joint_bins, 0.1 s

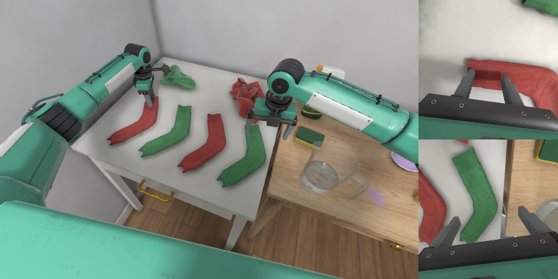R joints 73 27 -77 99 76 -97 69, 572 -80 875, 0 0 -100, 0 -100 0, 110. L joints 62 36 -54 56 61 -91 -64, 739 412 785, 0 0 -100, -97 -24 0, 50. Torso joints 586. Base. Head 12 52. Camera 130 17 1370, 60 13 -79, 21 -98 0

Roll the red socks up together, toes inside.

128 128 128 128 128 128 128 255 128 128 128 127 128 129 127 116 128 128 128 128 128 128
